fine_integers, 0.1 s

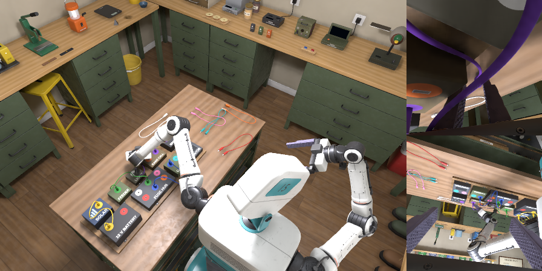R 382 20 381, -15 78 -61, -98 -19 0, 128. L 220 752 17, 51 49 -70, -69 73 1, 28. Base. Camera -359 -79 1325, 52 36 -77, 58 -81 1
38193,2043,38067,-18574,15323,9071,12800,21978,75155,1708,-8780,22167,3738,2803,0,0,0

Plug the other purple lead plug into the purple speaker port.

38194,2078,38064,-18578,15325,9070,12800,21983,75172,1615,-8777,22163,3737,0,17,2,-1
